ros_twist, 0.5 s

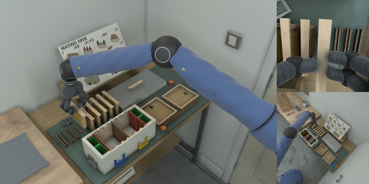R 614 -1060 175, 0 -1 -100, 97 24 0, 13, tips 0 -19 158, 15 16 160, -15 16 160. Base. Camera 818 -18 1189, -36 -65 -66, -87 49 -1

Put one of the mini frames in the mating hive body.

twist: {linear: {x: -0.064, y: 0.060, z: 0.142}, angular: {x: 0.00, y: 0.00, z: 0.00}}
gripper: {position: 0.000}
thumb: {thumb_x: 0.000, thumb_y: 0.000, thumb_z: 0.000}
index: {index_x: 0.000, index_y: 0.000, index_z: 0.000}
middle: {middle_x: 0.000, middle_y: 0.000, middle_z: 0.000}
cmd_vel: {linear: {x: 0.000, y: 0.000}, angular: {z: 0.000}}
